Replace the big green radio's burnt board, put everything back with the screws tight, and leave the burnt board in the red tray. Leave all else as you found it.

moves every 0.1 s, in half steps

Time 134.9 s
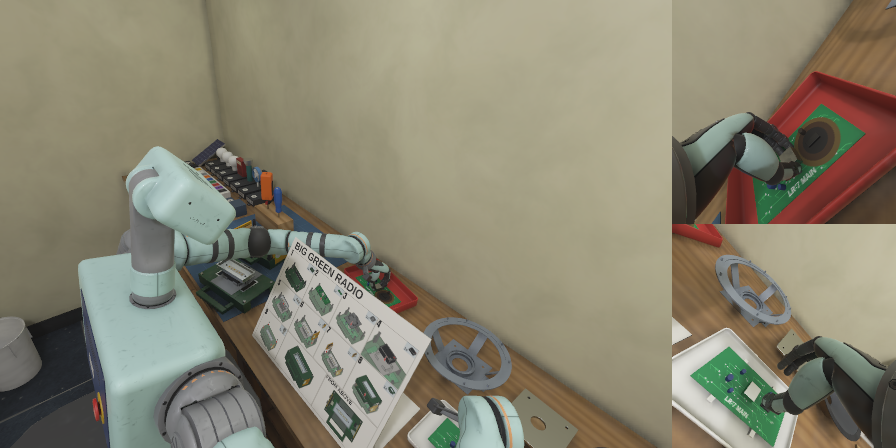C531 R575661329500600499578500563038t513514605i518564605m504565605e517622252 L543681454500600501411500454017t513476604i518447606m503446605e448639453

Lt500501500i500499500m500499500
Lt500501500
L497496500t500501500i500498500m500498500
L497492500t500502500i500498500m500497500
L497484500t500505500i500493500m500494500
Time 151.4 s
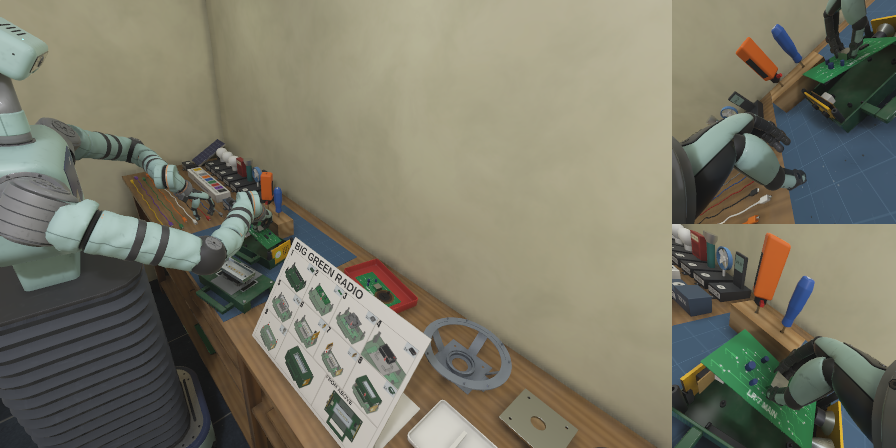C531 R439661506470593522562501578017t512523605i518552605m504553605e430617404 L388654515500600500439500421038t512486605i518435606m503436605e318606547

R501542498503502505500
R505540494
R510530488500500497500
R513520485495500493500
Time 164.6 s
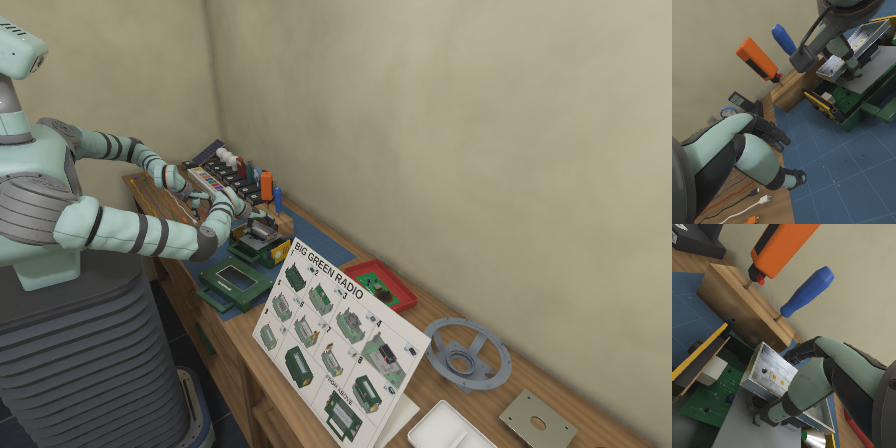C531 R439666509508599507578489562069t512497605i518577605m504581605e421618417 L388654515500600500439500421038t512486605i518435606m503436605e318606547

hold
R500494494
hold
hold
R500494497
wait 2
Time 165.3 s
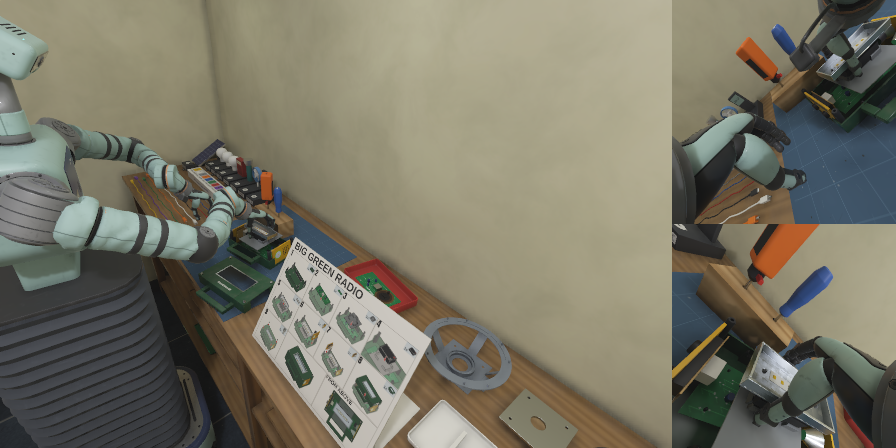C531 R439666509508599507578489562069t512497605i518577605m504581605e421618416 L388654515500600500439500421038t512486605i518435606m503436605e318606547

R498498499501498496500
R498502499504496493500
R498504499505496494500
R498506496505498494500
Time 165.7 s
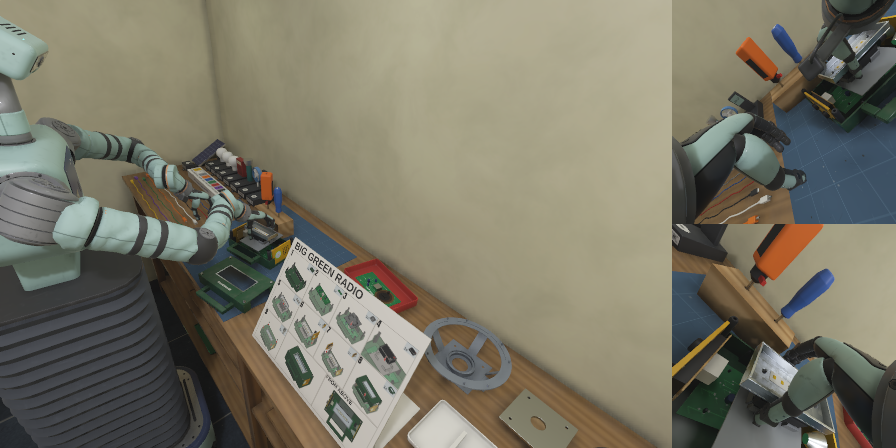C531 R439667510512599510576484564069t512497605i518577605m504580606e421619416 L388654515500600500439500421038t512486605i518435606m503436605e318606547

R498508496505500494500
R498508496505500497500
R497504495
R495502493t501526501m500489500
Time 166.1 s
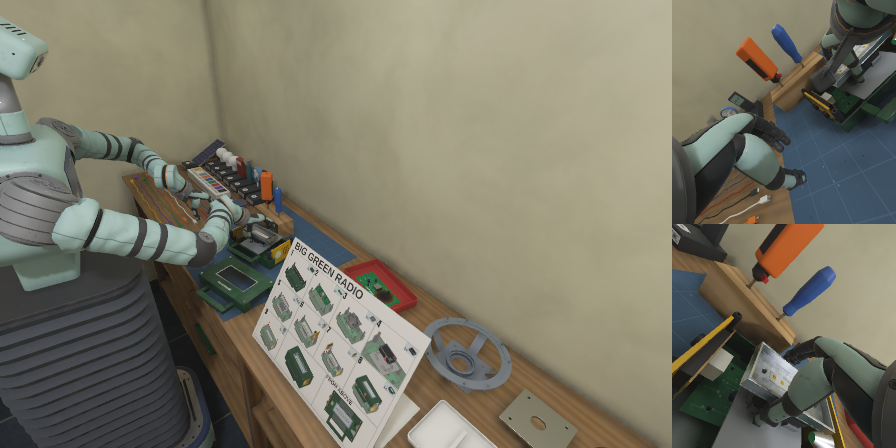C531 R439670509514598513575481563069t512497605i518577605m504580606e421620414 L388654515500600500439500421038t512486605i518435606m503436605e318606547

R497500495497500500500
R498500496496500502500
R500502497496500505500
R500504497493500505500
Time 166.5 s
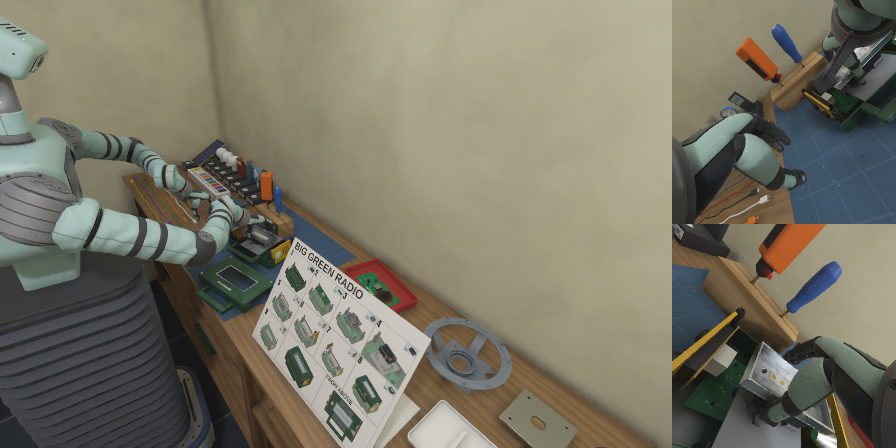C531 R439671509512599509576485564070t513496605i518577605m504580606e420620415 L388654515500600500439500421038t512486605i518435606m503436605e318606547

R500504497493500505500
R500502500495500503500
R500502500497502503500
R500502497499500502500
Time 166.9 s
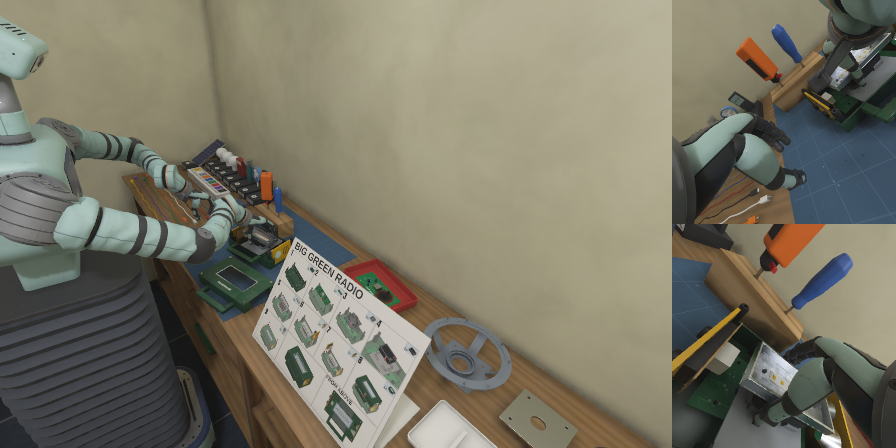C531 R439673509510599506576489564070t513496605i518577605m504580606e419620417 L388654515500600500439500421038t512486605i518435606m503436605e318606547

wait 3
R500498497t500513501i499490500m500495500
Rt500501500i500500501m500500501
Rt500499500i500501500m500501500
Rt500499500i500501500m500502500
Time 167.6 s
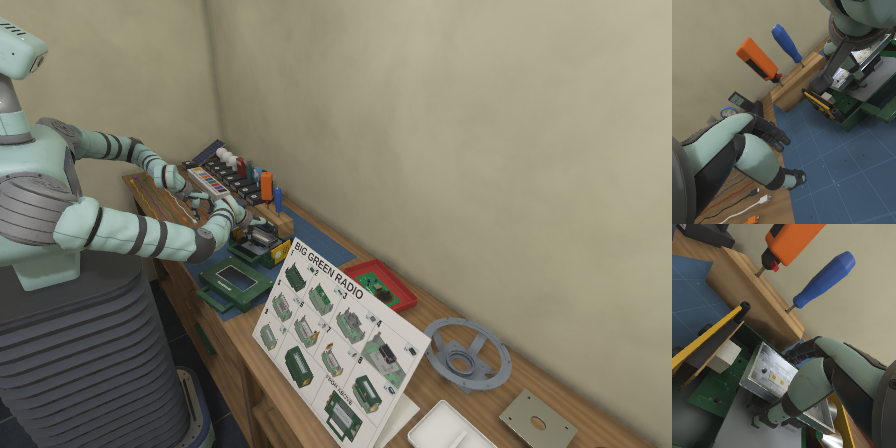C531 R439673509510599506576489564073t513495604i518578606m504582606e419620417 L388654515500600500439500421038t512486605i518435606m503436605e318606547

R500494497t500499501i500501500m500502500
R500492497t500498500i500502500m500503500
R500488497t500496499i500509499m500506499
R500482497t500497499i500510498
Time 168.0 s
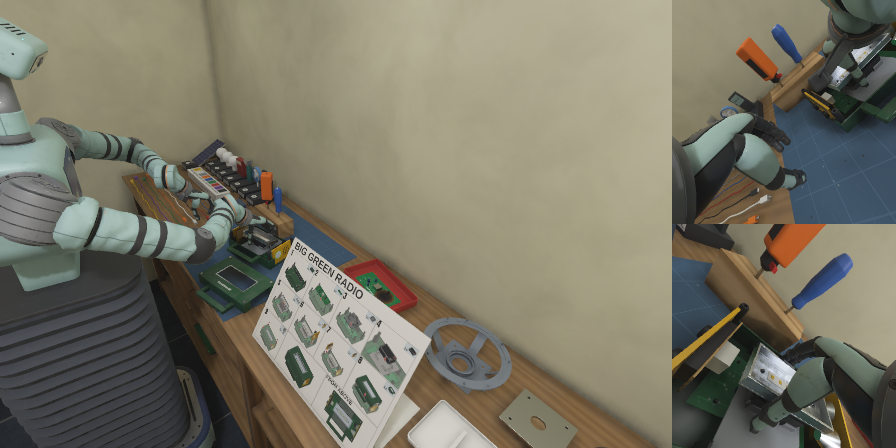C531 R439672509510599506576489564081t513491604i518583605m504585606e420619417 L388654515500600500439500421038t512486605i518435606m503436605e318606547

R500472497t500497499m500504499
R500462497500502500500t500499500i500502500e513486500
R498462496502502501500
R498468496502502504500m500501500
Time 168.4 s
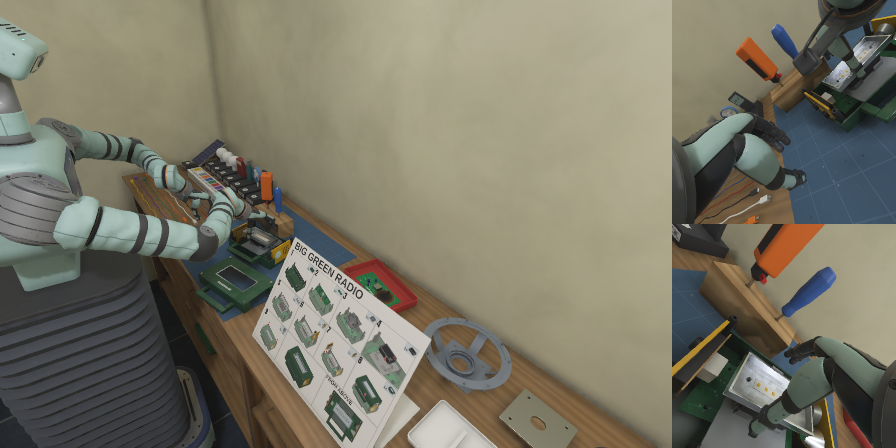C531 R439666509510599506576489564081t512489603i518590604m503589605e422618416 L388654515500600500439500421038t512486605i518435606m503436605e318606547

R500478494
R498488496
R500494497500502500500
hold
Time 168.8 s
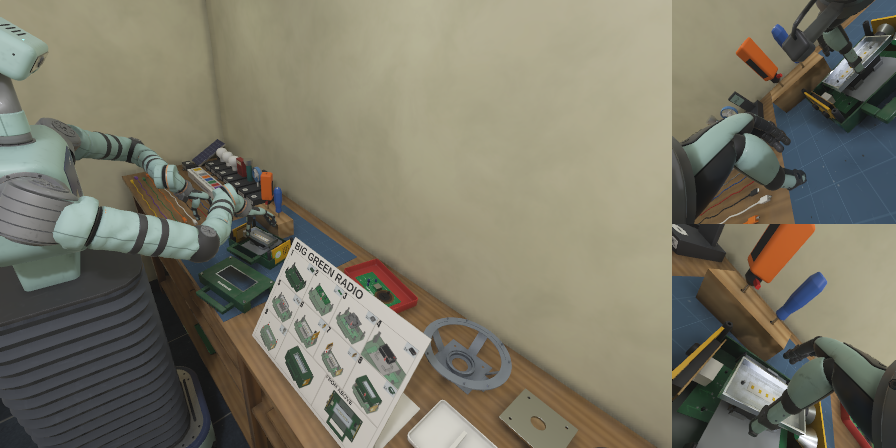C531 R439663509508599506577490563081t513489603i518587605m503590605e422617416 L388654515500600500439500421038t512486605i518435606m503436605e318606547

hold
R503494479 L505498485t500501500i500499500m501498500
R507488458 L509500474t500507500i500493500m501493500
R512484437 L514500459t500513500i500488500m500487500
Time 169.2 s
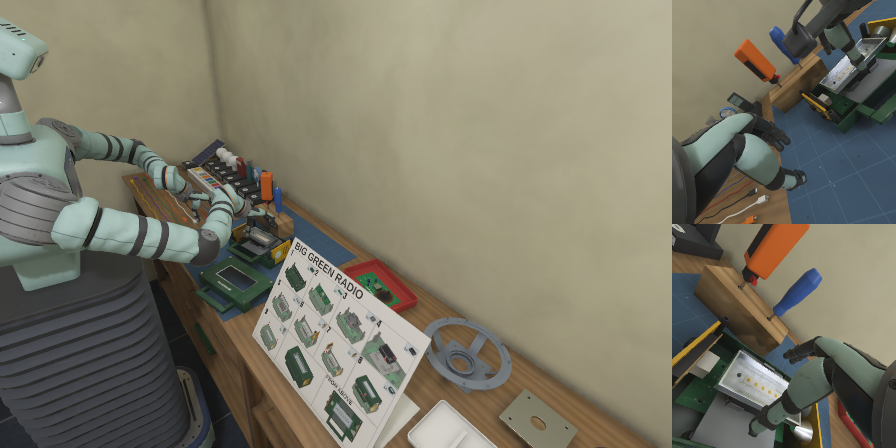C531 R440662505508599506577490562081t513489603i518587605m503590605e424618412 L389654513500600500439500421042t512488605i518433606m504433605e321608546

R515482421e533508428 L517500449t500517500i500484500m500484500
R519478411 L521500444t500518499i500484499m500482500
R520478406 L524502441t500513498i500488498m500487500
R521482402500498503500 L522504440498500499500
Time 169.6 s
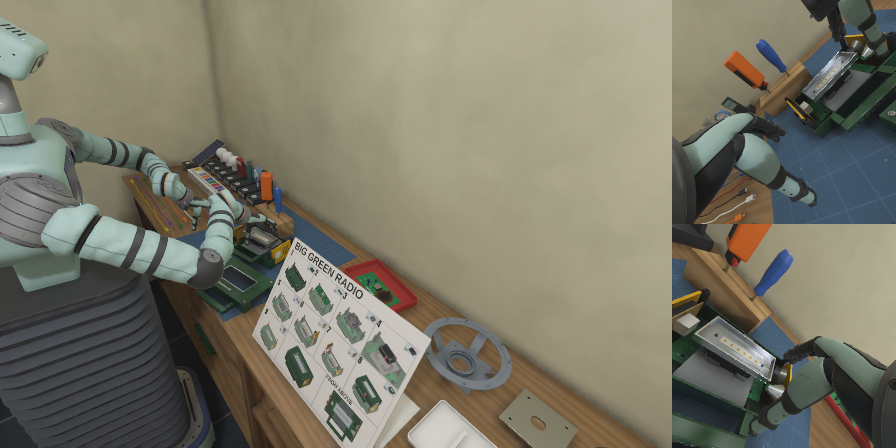C531 R443658489508599507577489562081t513489603i518587605m503590605e431620394 L393655503500600500439500421079t512506604i518415605m504415606e331613540

R519488401500496506500 L522504440498500496500i500498499e548518465
R521494399501492508500 L521504439497498495500
R521500399501490511500e514472391 L520506440494498492500
R521504399502488513500e510464390 L521508442493498489500
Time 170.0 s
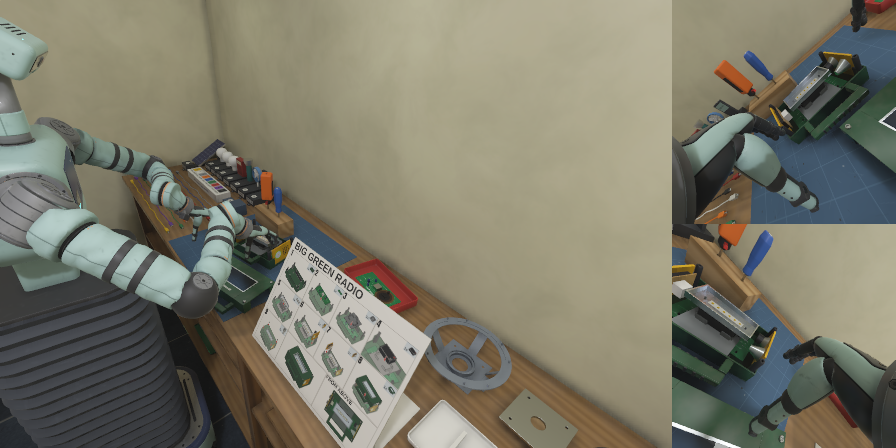C531 R448657465502600509574492566081t513489603i518587605m503590605e434617370 L398657488504600497440500420081t512510603i518415605m503411606e340618532

R522506400502488513500 L520508443492498488500
R522506400504488514500 L518512445492498488500
R521508405504488514500 L517516449493498489500e513530461
R519520416502490513500 L511528465494498492500e496536465
